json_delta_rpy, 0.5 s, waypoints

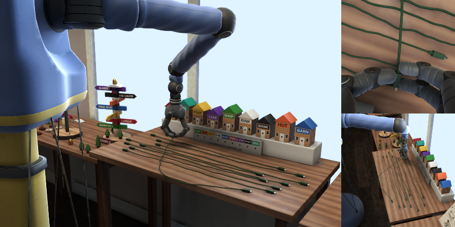R 746 -355 53, 1 1 -100, 13 99 1, 4, tips 0 -15 158, 15 10 159, -15 13 160. Base. Camera -1039 -843 649, 93 27 -25, 28 -96 0

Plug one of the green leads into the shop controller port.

{"arm": {"position": {"x": 45.1, "y": -71.5, "z": -21.8}, "rotation": {"roll": -0.3, "pitch": 0.0, "yaw": -10.5}, "grip": 0.00, "thumb": {"thumb_x": 0.0, "thumb_y": 15.0, "thumb_z": -9.7}, "index": {"index_x": 0.0, "index_y": -11.6, "index_z": -6.8}, "middle": {"middle_x": 0.0, "middle_y": -13.6, "middle_z": -7.7}}}
